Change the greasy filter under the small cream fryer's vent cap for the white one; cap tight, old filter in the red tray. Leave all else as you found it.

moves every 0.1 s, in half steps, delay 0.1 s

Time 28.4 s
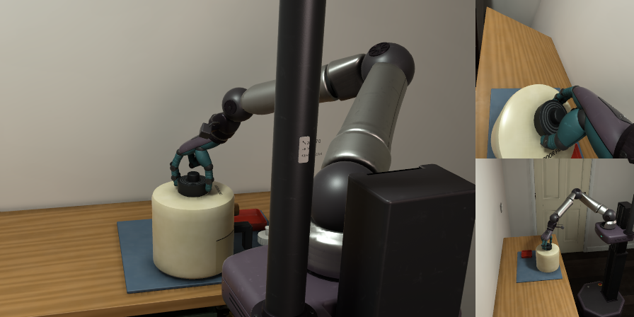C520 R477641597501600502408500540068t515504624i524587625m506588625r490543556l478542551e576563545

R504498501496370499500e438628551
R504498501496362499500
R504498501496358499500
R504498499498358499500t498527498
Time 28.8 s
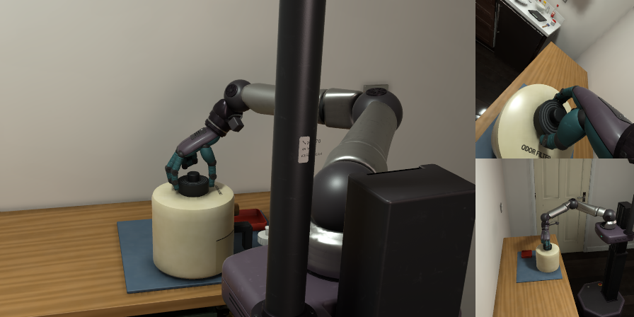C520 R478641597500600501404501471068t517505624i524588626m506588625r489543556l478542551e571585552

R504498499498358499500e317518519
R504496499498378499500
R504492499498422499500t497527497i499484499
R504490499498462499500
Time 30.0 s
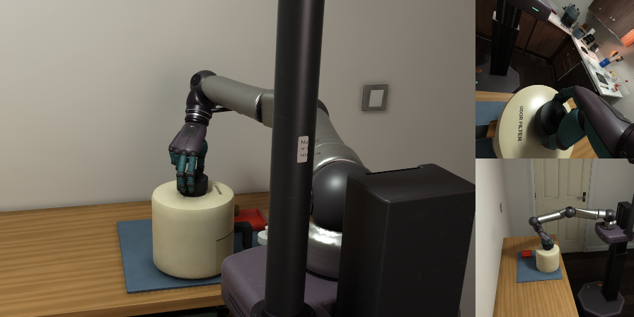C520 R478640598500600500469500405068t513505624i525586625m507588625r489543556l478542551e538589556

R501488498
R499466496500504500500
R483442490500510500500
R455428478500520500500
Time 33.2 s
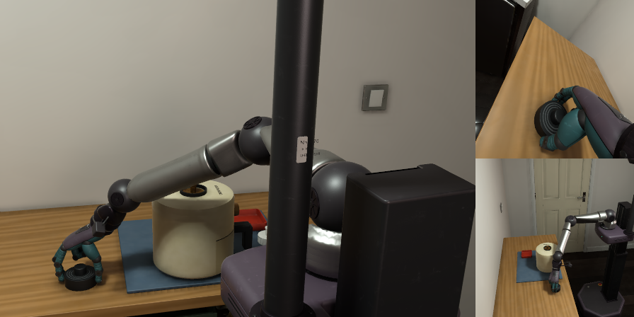C520 R413692572500600500401500513073t515501624i525589625m506590625r489543556l478542551e517599552

Rt500495500i499508500r500498507l500499503
Ri499502500m500502500l501499505
R502494500r500500503
R501476498r500500502
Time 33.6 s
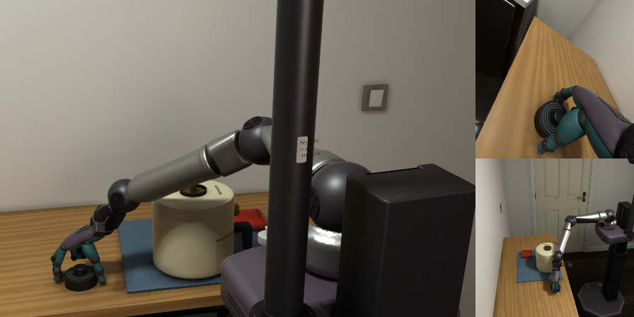C520 R413692572500600500401500513091t515494625i524600625m506600626r490540562l478540554e517599552

R502452500500502502500r500500502l500500502
R506420500499508502500
R511394503497518505500t500503500i500497500m500497500r500500502l501499503
R520376505494528508500t500505501m500498500l501499501
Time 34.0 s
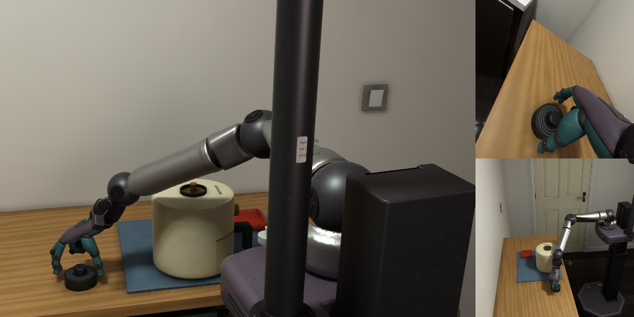C520 R413686572500600500401500514090t515494625i524599626m506599626r490541564l478540558e518594553

R524366506492534510500t500502500m500497500l501500501e531376490
R531364509490542511500t500503500i500496500m500496500e534368479
R536364512491546513500t500507499i500496500m500496500
R545368514489552513500t500508500i500496500m500495500
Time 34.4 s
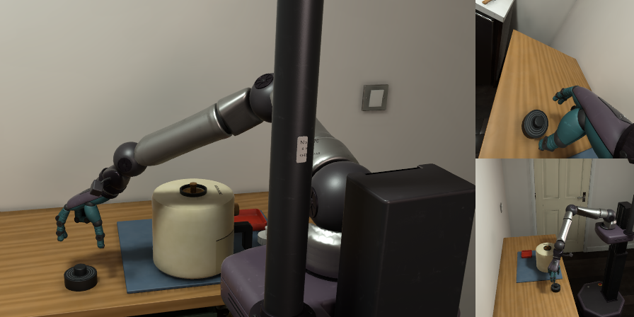C520 R416665573494600497405496531083t515498625i524595626m506596626r490541566l479539559e523574551

R552372518487556516500i500492500m500491500
R561376522485562516500t500501500i500498500m500498500
R570382526486566518500t500509500i500495500m500496499r500500498l500500498
R583390528486570518500t500507500i500496500m500495500r500500501l500500501
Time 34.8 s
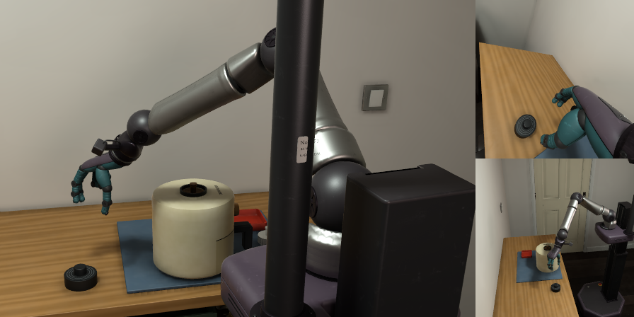C520 R423644576484599494420491559068t515505625i524588626m506588626r490541566l479539559e526549541

R593402532484572518500t500509500i500489500m500490500r500500501l500500501e512388394
R606418537484570518500t500507500i500489500m500489501e517410403
R616434541484568518500i500498500m500498500r500500499l500500499e520430415
R625456545488564517500t500500499i500497500m500497500r500499500l501500500e516444426
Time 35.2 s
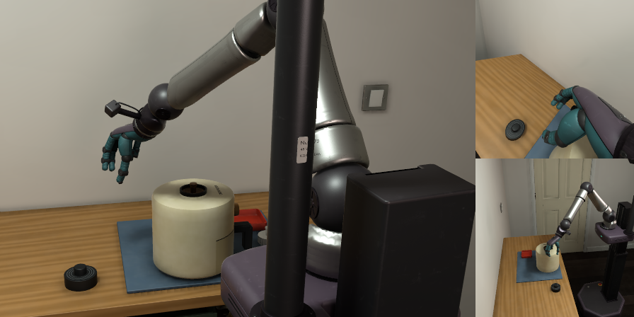C520 R436627581471596494450491586050t515514625i524579626m506580626r490541566l479539560e528529523

R627474546487560516500t500503500i500495500m500494500e512458439
R630498548489554513500t499504500i500495500m500495500e501472454
R628516548489550513500i500496500m500495500e490484468
R623534545490544511500t500504499i500496499m500497499r500501500
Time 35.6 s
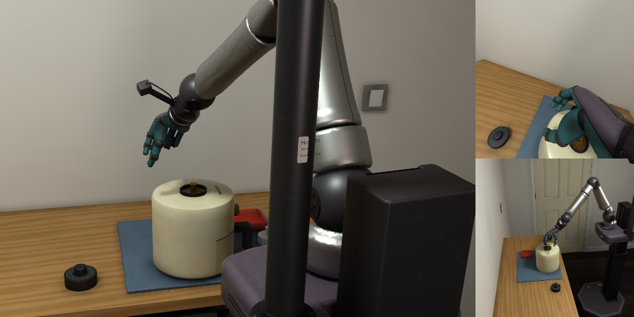C520 R456621589461592499484494599041t515518625i524574626m506574626r490540566l479539560e530520512

R611544540492538510500t501512498i499492499m500493498r500501498l500500498
R586548530494528508500t500501500i500499500m501500500r500501500l499500500
R558544518497520505500i500502500m500502500
R531530509499512502500m500503501r500500501l500500501
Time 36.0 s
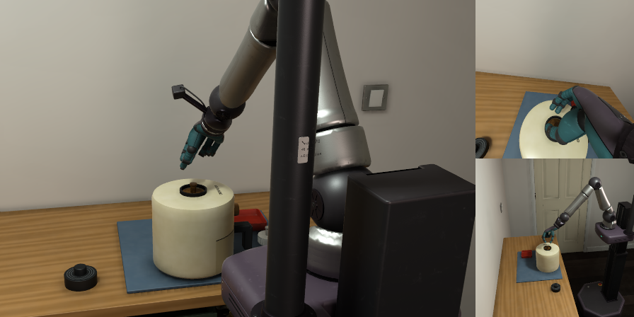C520 R475628596456590504507499600027t516527624i523568625m506569624r490541565l479539559e525521510

R515516502t500497500
hold
hold
hold
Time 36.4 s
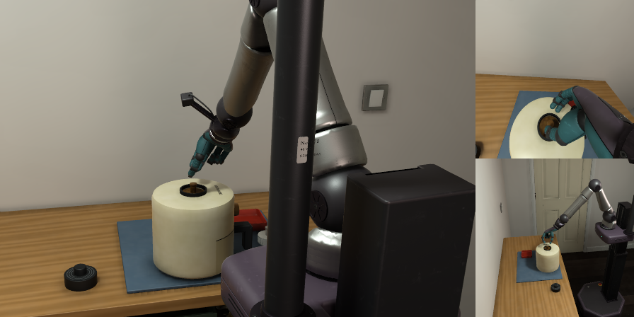C520 R478632597455589506512500599036t515522624i523572625m506572625r490541566l479539560e519522510

hold
R502522500t500502500m500499500
R502544500t501507499i500498500m500497499r500500498l500500499
R502558500t500505500i500496500m500495500r500499500l501500500
R502552500t500504500m500495500
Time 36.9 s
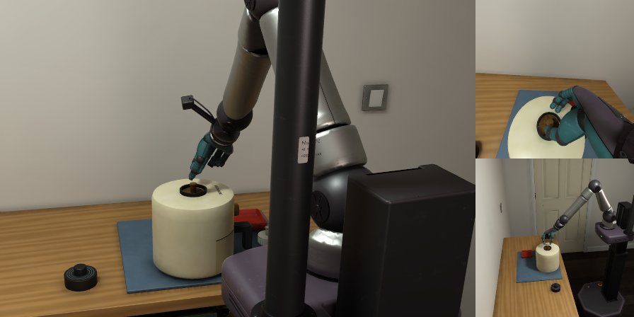C520 R479635597455589505512500599033t515523624i523572625m506571625r490541566l479539559e516524510

R504534499t499502500i500496500m500496500r500500501l500500501e453526503
Rt500503500i500496500m500495500e471516499
Rt500503500i500496500m500495500
Rt500503500i500496500m500495500
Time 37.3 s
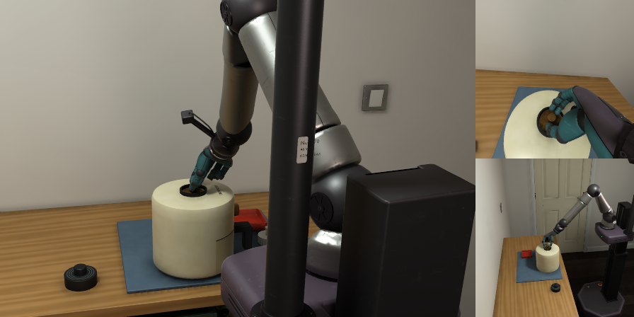C520 R478642598455589505512500599024t515528624i523567625m506565625r490540566l479539560e508529512

Rt500503500i500496500m500495500
Rt500503500i500496500m500495500
R501498498t500503500i500496500m500495500
Rt500503500i500496500m500495500
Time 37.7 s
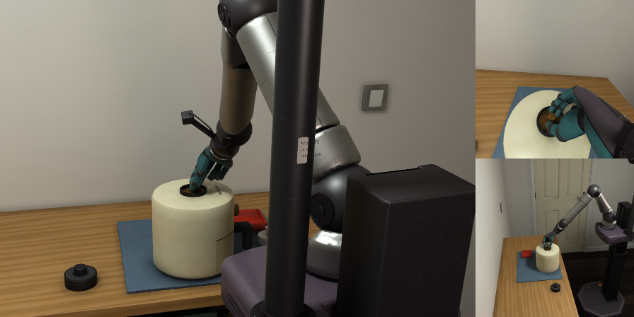C520 R479642598455589506512500599014t515531624i523562625m506559625r490540566l478539560e507529511

Rt500499500i500495500m500497500
Rt500504499i500499500m500499499r500500499l501500499
Rt501509498i499498499m500498498r500500497l501500498
R502496500t501514496i499498498m500497497l501500497
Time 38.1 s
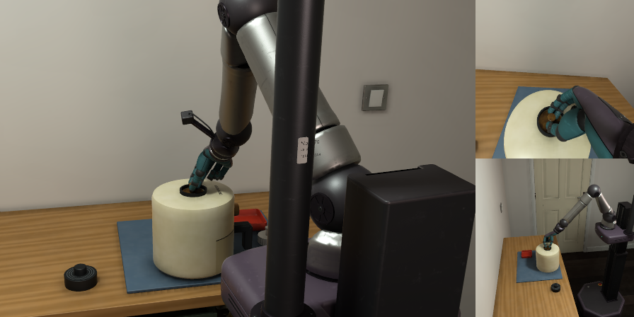C520 R478642597455589506512500599012t515530624i524559626m506556626r490540566l479539560e507529511

R502480500t501511497i499496498m500496498r500500497
R504462499t501511497i499494498m499494498r500500497l501500497
R504444499t501509497i499493498r500500497
R506436500500502500500r500500497l500500498
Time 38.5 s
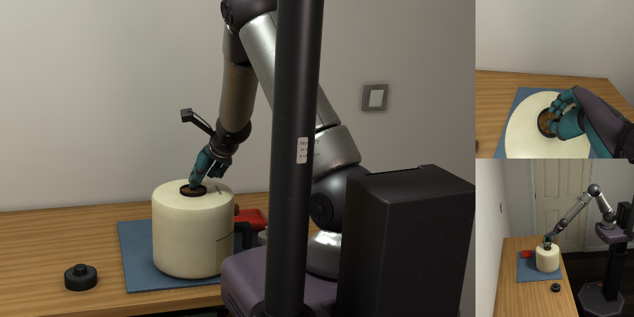C520 R478640598455589506512500599009t515534624i524560625m506557625r490540563l479539557e509527511

R515436517r500500497l500500498
R526440537500504500500
R540448562500506500500r500501497l500501498
R556460585500508502500e625514563
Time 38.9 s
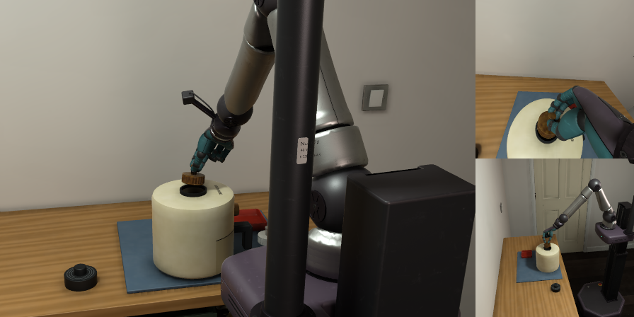C520 R480630600455589506514500599008t515535623i524560625m505555625r490540559l479539554e524522511

R567476603500510502500e608532570
R573496611500512502500i499493498r500501499l500501498e585548574
R574516613500512502500e567560576
R573534611500514500500e546566575
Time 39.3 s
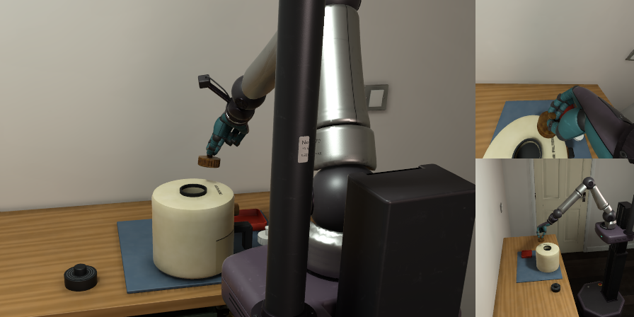C520 R489625615456589508519500598008t515535623i524560625m505555625r490541557l479541552e543526522

R571550608500516500500r499501499l500501500e527572574
R565566601500516500500e510578574
R560582592502518500500e497582569
R552596582502516501500e484586566
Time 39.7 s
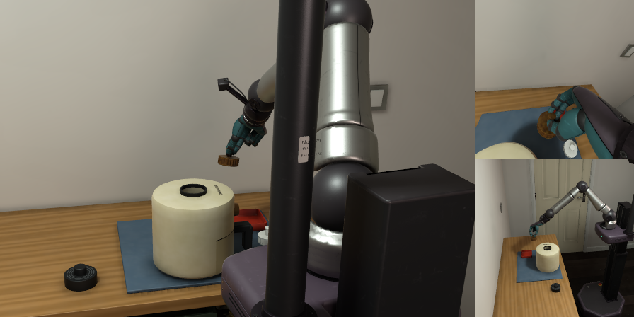C520 R501633634456589511527501596008t515535623i524560625m505555625r490542556l478542551e550537535

R544610569502516500500e471590563
R535620557502514500500e457592558
R527626543502514500500
R518626531502510500500
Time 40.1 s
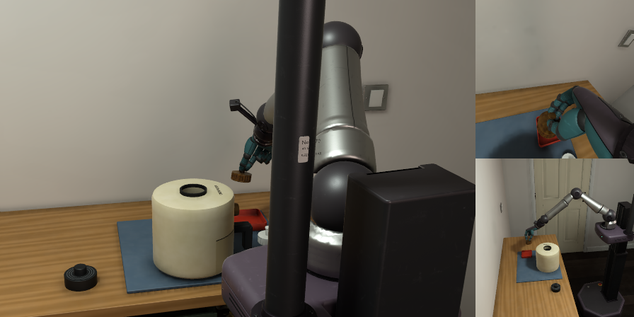C520 R509650647458589516535501594008t515535623i524560625m505555625r490542556l478542551e548552545

R511618518502510500500
R506596509
R502566501
R502534500500502500500
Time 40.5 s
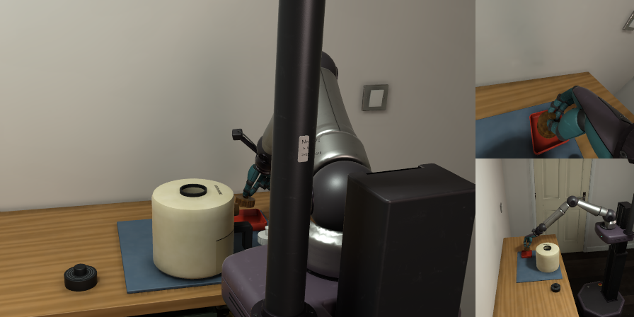C520 R512670651459589518540500591008t515535623i524560625m505555625r490542556l478542551e538566551

hold
Rt500509498m501497499r500501499
hold
hold
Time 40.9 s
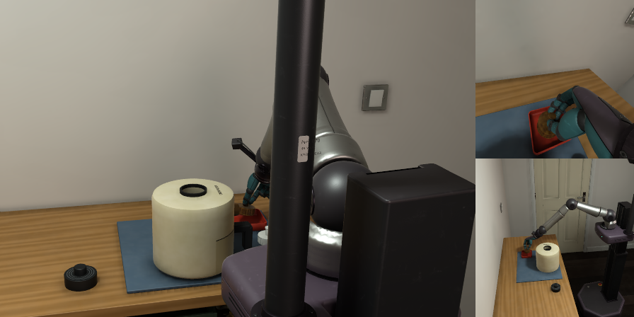C520 R512675652459589518541500591008t515535623i524560625m506555625r490542556l478542551e535569552

hold
hold
R499498496
hold
R499498494
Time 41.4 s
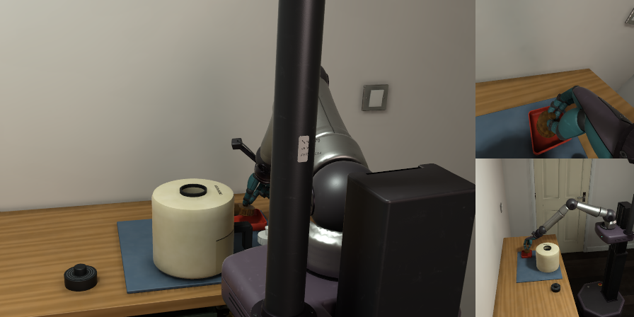C520 R512675652459589518541500591008t515535624i524560625m507555625r490543556l478542551e535569552

hold
hold
hold
R502518500
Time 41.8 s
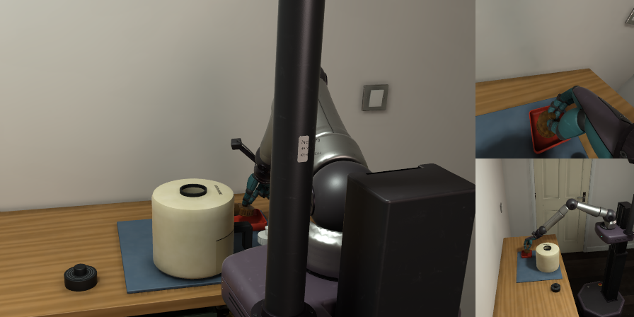C520 R512675651459589518541500591008t515535624i524560625m507555625r490543556l478542551e534569552

R502536500
R501548498
R500542498t501507498i499494498m500497499
R500524498502502500500t500502499i500498499m500499499
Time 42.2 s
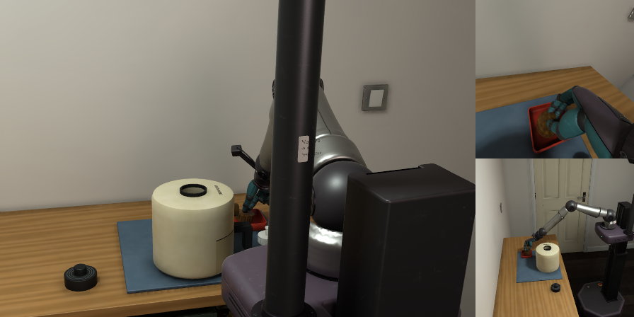C520 R512680651459589518541500591008t515535624i524560625m507555625r490543556l478542551e533572553

Rt500499500i500501500m500501500
Rt500497500i500504500m500504500
Rt500495500i500505500m500506500
Rt500487500i500512500m500518500r500498504l501498503
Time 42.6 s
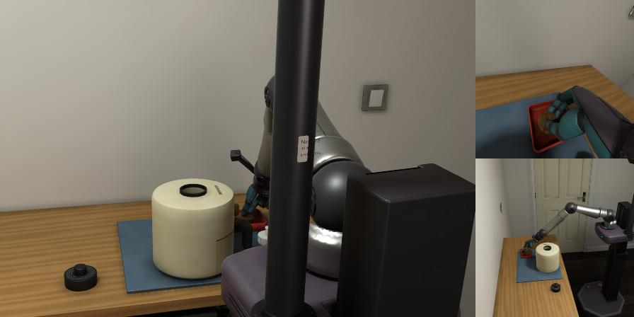C520 R512683652459589519542500591013t515532624i524562625m507557625r490543556l478542551e529575553

Rt500490500i499509500m500514500r500499504l500499503
Rt500494500m500509500r500498507l500499504
Ri500501500l500499502
R501486498500496500500r500500504l501498504
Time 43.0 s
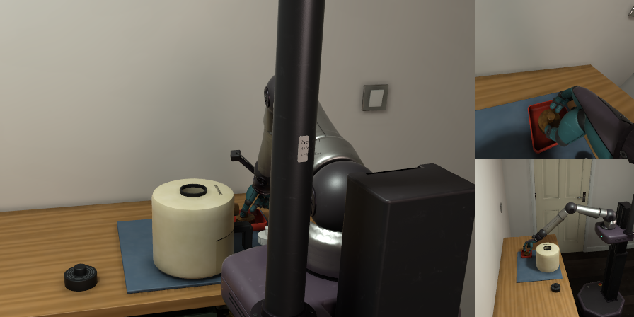C520 R512683652459589519542500591035t515522624i523572625m507572625r490541561l478541555e529575553

R501466498501488498500r500500502l501499504
R503448495503478495500r500500502
R504444491506464492500r500500502
R507446486508454490500r500500502
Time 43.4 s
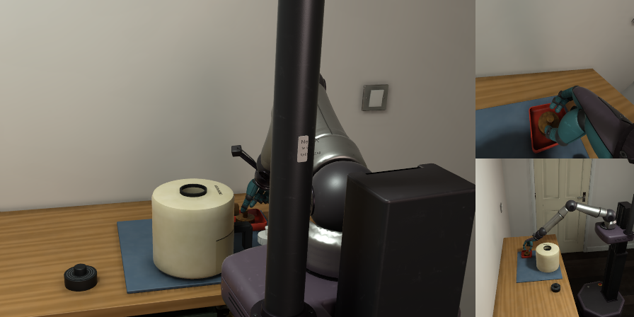C520 R512678651459590517535498594035t515522624i524572625m507572625r490541565l479539559e534572553

R509450485509448487500
R510452483511444487500e701550487
R513454478511440487500e696582475
R516458473511436485500e674608469
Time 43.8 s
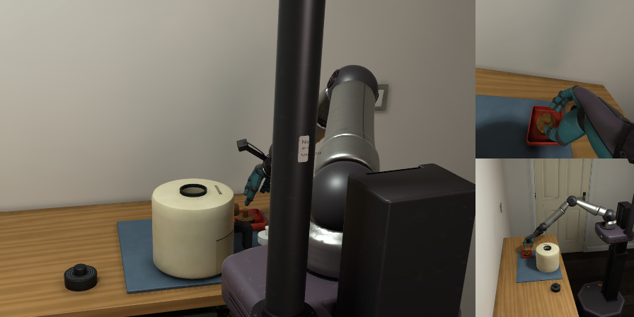C520 R513671649463592510506492599035t515522624i524572625m507572625r490541566l479539559e560572552

R519466468513430484500
R520472466515426484500
R523482461514420482500
R522488455515412480500t500499500i500501500m499501500
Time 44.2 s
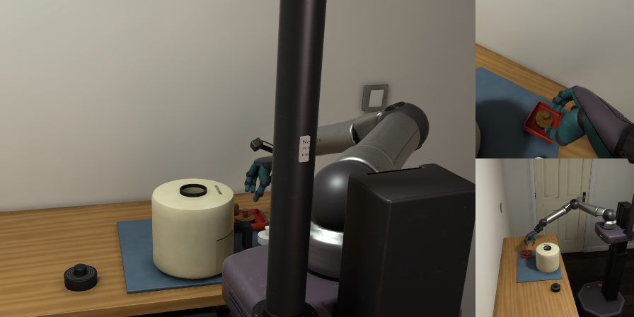C520 R516666644470595502467487594035t515522624i524572625m507572625r490541566l479539559e586589547

R522498449515406478500
R526506446517404477500e504570493
R527516442517404477500
R529526441515408478500
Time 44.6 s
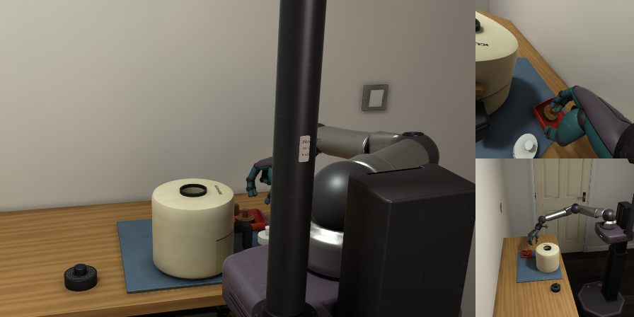C520 R521666636483598498424488564037t515521624i524572625m506573625r490541566l479539559e591603543

R524534447514420480500
R516538459511436485500
R508532473506458490500
hold
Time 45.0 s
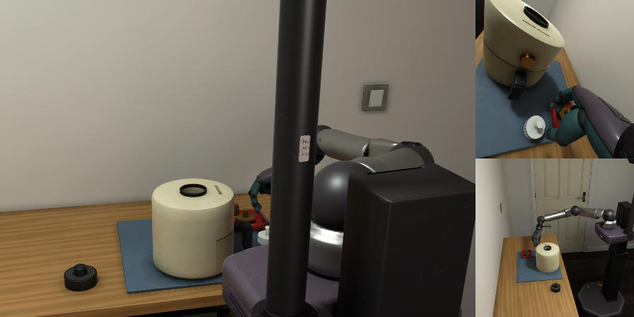C520 R525672628493600500403494524037t515521624i524573625m506573625r490541566l479539559e590608543

hold
R501500498501498498500
hold
hold
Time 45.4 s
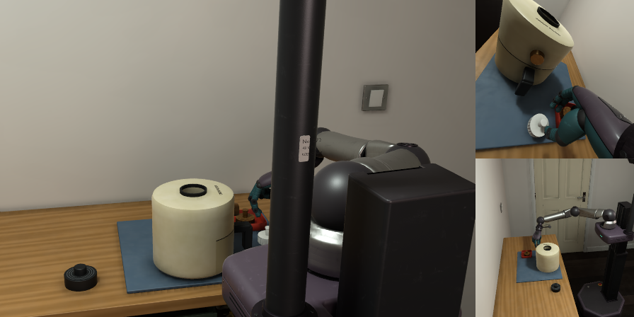C520 R525673627495600501402495518037t515521624i524573625m506573625r490541566l479539559e588609544

R502512500t500501500i499499500
R502528500t501505500i499497500m500498500r500500499l500500499
R502544500t500503500i500497500m500497500r500499500l500500501
R502550500t500503500i500498500m500498500r500500499l501500500e484532504
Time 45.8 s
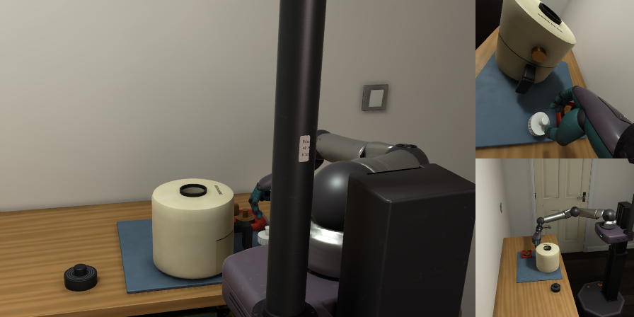C520 R526677627496600501402496518032t515524624i523570625m506571625r490540566l478539559e588611544

R501548498t500503500i500496500m500496500r500500501l500500501e486534501
R500538498i500495500m500495500
R500522498t500503500i500495500
Rt500503500i500495500m500495500
